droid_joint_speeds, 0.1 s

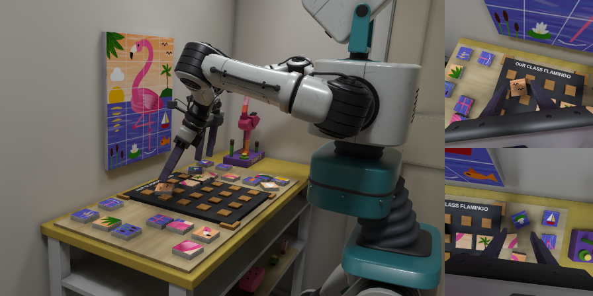R joints 100 30 -113 70 -80 71 -140, 602 -220 82, 12 0 -99, -3 -100 0, 64. L joints 102 5 -116 80 80 -71 101, 580 44 83, 40 17 -90, 39 -92 0, 64. Torso joints 280. Base. Camera -92 993 455, 44 -86 -24, -88 -47 6

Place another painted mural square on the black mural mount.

[0.04, 0.07, 0.02, -0.05, -0.02, 0.02, -0.11, 0.50, 0.03, 0.08, 0.01, 0.10, -0.05, 0.06, 0.06, 0.50, 0.001, 0.000, 0.000, 0.00]
